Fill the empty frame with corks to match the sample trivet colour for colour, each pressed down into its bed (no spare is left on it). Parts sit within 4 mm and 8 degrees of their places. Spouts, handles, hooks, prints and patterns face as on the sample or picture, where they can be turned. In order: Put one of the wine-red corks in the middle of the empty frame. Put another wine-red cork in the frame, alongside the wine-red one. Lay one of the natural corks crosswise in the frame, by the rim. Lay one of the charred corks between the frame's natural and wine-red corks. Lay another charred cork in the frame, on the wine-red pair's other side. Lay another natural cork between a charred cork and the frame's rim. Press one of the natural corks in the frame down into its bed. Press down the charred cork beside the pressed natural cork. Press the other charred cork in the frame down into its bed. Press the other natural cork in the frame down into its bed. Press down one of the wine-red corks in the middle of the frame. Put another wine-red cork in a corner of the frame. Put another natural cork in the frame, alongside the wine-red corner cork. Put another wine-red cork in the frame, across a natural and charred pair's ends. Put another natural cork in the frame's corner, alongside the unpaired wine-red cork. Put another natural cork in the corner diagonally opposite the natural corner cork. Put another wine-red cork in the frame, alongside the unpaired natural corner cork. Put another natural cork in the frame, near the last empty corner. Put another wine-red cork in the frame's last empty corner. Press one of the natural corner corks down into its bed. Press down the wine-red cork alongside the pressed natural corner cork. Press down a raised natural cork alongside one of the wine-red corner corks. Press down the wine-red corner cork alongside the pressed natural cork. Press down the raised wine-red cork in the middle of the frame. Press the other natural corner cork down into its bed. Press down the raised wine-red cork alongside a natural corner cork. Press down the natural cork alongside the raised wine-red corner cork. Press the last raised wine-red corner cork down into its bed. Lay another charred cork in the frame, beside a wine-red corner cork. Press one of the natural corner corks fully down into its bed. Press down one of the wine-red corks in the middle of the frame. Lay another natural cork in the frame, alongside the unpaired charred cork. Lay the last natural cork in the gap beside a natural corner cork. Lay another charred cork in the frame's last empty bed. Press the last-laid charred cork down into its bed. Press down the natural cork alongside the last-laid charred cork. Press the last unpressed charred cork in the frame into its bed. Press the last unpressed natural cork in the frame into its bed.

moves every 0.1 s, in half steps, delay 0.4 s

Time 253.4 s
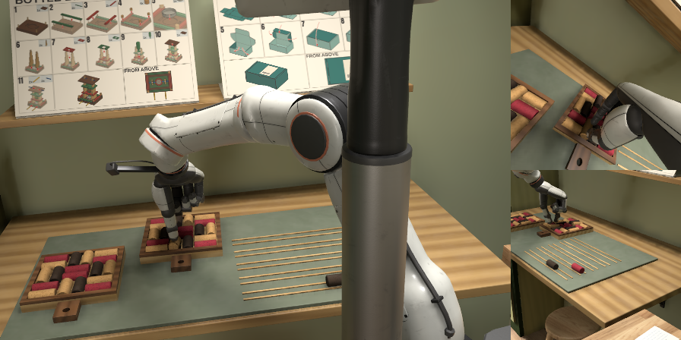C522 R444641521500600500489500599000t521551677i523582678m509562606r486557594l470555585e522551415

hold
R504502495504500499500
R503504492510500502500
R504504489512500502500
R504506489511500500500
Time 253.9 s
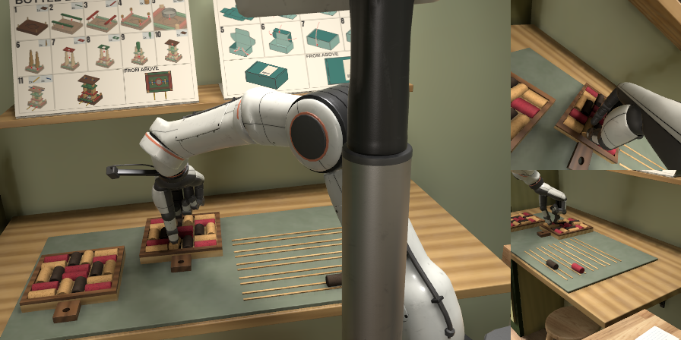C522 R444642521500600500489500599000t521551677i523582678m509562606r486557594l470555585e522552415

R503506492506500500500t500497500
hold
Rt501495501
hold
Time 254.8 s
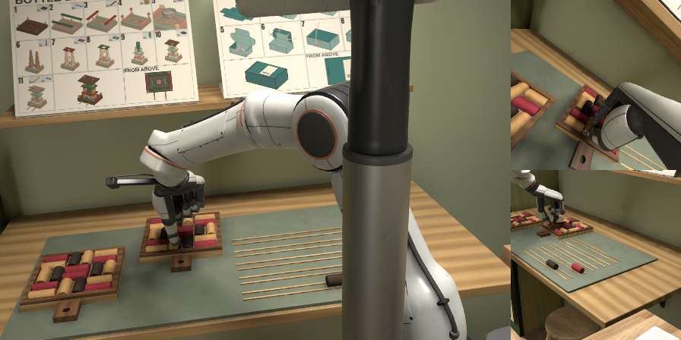C522 R445643520499600508489492599000t521551676i523582678m509562606r486557594l470555585e523550412

Rt502504499
Rt502506499
Rt502508498
Rt502509498
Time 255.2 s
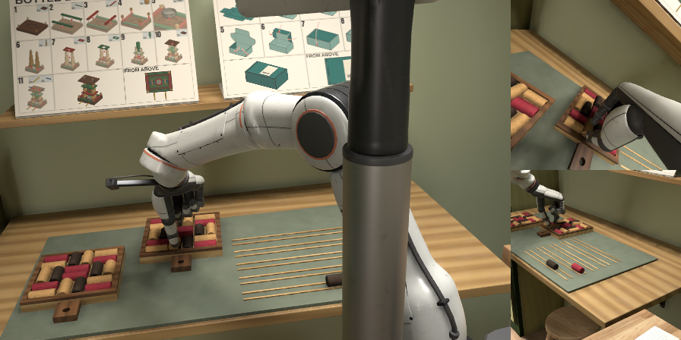C522 R444642521499599511489489599005t521545678i523582678m509562606r486557594l470555585e524550412

R501504503t501511498
R501494503500500500500t501512498
R499484502498500499500t502512497
R497486508496500499500t502510497
R494492511t501505499
R497504508t499496501
R502510501499500502500t499494502
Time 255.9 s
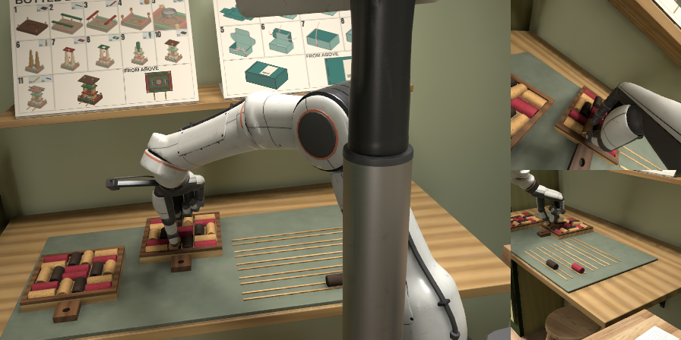C522 R445641521499599511489489599000t521551677i523582678m509562606r486557594l470555585e524550412

R507508498t499494501
R510506495
R513508494t498495501
R513508492
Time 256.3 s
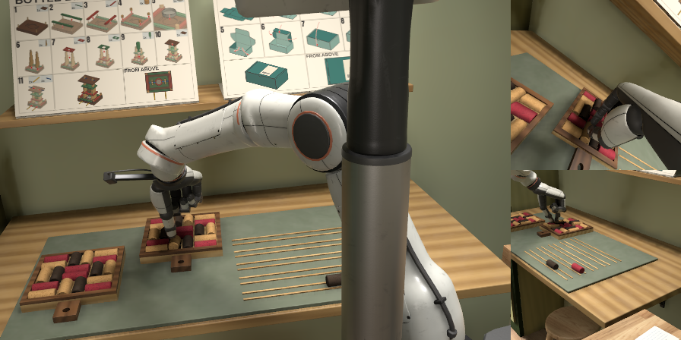C522 R443641522500600509489491599000t522557675i523582678m509562606r486557594l470555585e522551413

Rt496492502
Rt495491503
Rt494489503
Rt494488503
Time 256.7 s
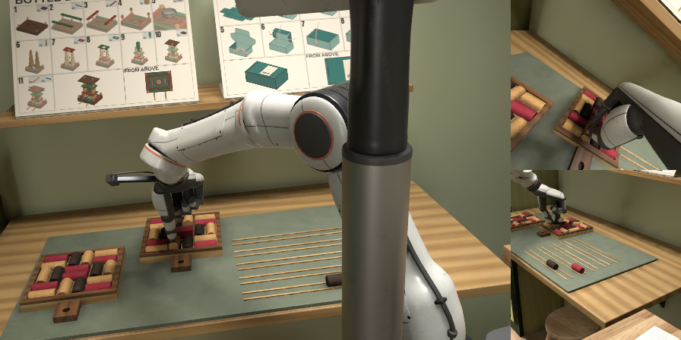C522 R444642522498600509489491599000t524556675i523582678m509562606r486557594l470555585e523550413

R506506496t495494502i500497500
R499500496497500497500t497500501i501495500
R494492494t498501501i501494500
R493492489498500499500t500502501i501494500
R496494488t500504500i500495500
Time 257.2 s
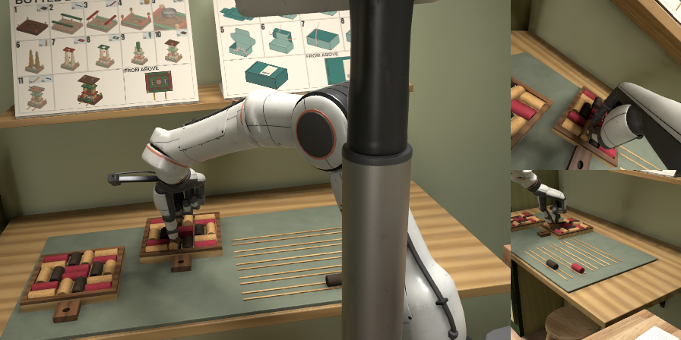C522 R445642522498600509489491599000t524556676i522582678m509562606r486557594l470555585e523550413

R499500491t501510497i501489496m500500498r500500499l500500499
R501506496t502523491i504476490m500500495r500500496l501500496
R505510498t501510497i502491497l502501496
R507512498t501513496i501492497m500500495r500500496l502501496
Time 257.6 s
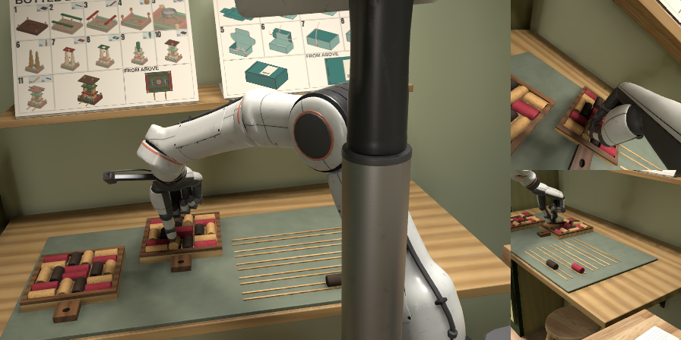C522 R443641520499600507490493599000t521557677i523576679m509562606r486557594l470555585e523550412

R509516499t501507498i501499499m500500496r500500496l501501496
R510520502t500508497i501494498m500500496r500500496
R512522502r500501497l499501498
R512522502t500507498i501493498m500500501r500501500l500500501
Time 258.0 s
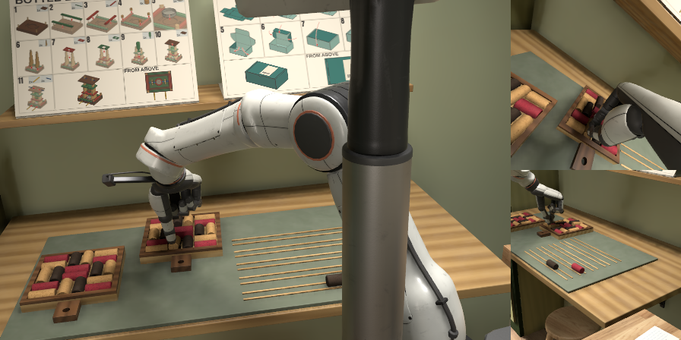C522 R443642519499600507489493599000t521557677i524573678m509562600r486557590l471556581e523550412

R511522504m500500502r500501502
Rt500506498i502494498m500500503l501499502
Rr500500502l500500502
Ri501495498
